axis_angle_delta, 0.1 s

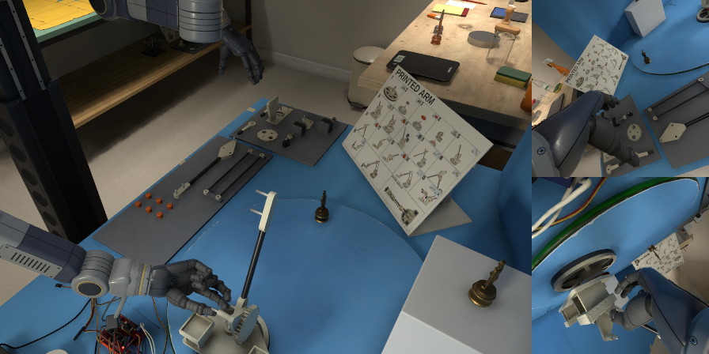R 643 -201 112, 100 -2 -1, 1 89 -46, 30, tips 15 24 124, 24 69 125, 6 69 125, -10 40 66, -21 39 59. L 317 393 252, 0 0 -100, -100 0 0, 96, tips 15 12 123, 21 -106 124, 4 -106 125, -13 -107 122, -28 -104 102. Base. Camera 951 -543 816, -38 66 -65, 87 50 -1

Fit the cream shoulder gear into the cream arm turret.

right position: -0.5 0.1 0.1; rotation: 0.78 0.32 -0.54 1.9; gripper: 3.0; thumb: 0.0 0.0 0.0; index: 0.0 0.0 0.1; middle: 0.0 0.0 0.0; ring: 0.0 0.0 0.0; little: 0.0 0.0 0.0
left position: 0.0 0.0 0.0
base: 0.0 0.0 0.0
